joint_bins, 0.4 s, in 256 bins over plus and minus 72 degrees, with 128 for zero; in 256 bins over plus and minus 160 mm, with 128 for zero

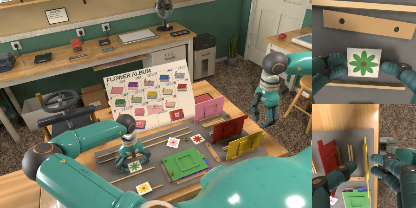R joints 93 95 -60 133 -67 92 63, 318 -275 1064, 1 1 -100, -100 1 -1, 22, tips 0 -20 146, 12 19 146, -12 19 146. L joints 98 64 -93 107 -87 71 -28, 455 203 897, 1 1 -100, 0 -100 -1, 51, tips 0 35 131, 12 -34 133, -12 -34 133. Torso joints 470. Base. Camera -157 262 1638, 78 -23 -59, -35 -93 -10

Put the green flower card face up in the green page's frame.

128 128 128 128 128 128 128 44 128 128 128 128 128 128 128 128 128 128 128 128 128 128 128 128 83 128 123 126 128 133 127 128 133 126 128 128 128 128
